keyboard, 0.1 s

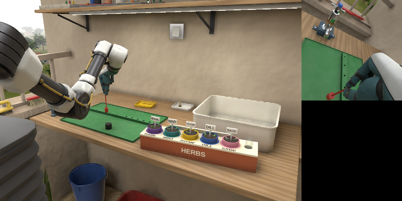R -220 319 1105, -5 100 7, -60 -8 80, 0, tips 15 37 125, 16 52 126, 7 43 68, -10 41 61, -21 40 55. Base. Camera 479, 0 31 95, 100 1 0

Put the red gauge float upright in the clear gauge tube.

> d16 r4 s10 e3
